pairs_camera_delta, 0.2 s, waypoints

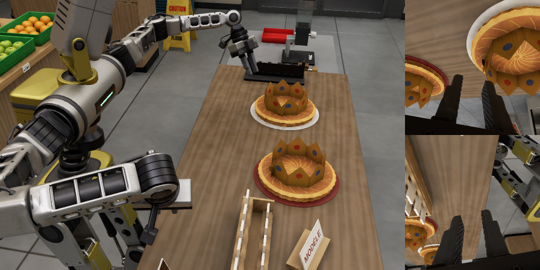R -76 152 862, -1 41 91, -100 2 -2, 24. L 190 -246 1579, 38 91 19, 70 -41 58, 26. Base. Camera 892, -1 -82 -57

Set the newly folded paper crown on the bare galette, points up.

R: position x=+0 y=+0 z=+0 | L: position x=-6 y=-4 z=-3 rotation rx=-0.1 ry=+0.0 rz=+0.3 | base forward=+0 left=+0 turn_left=+0.0
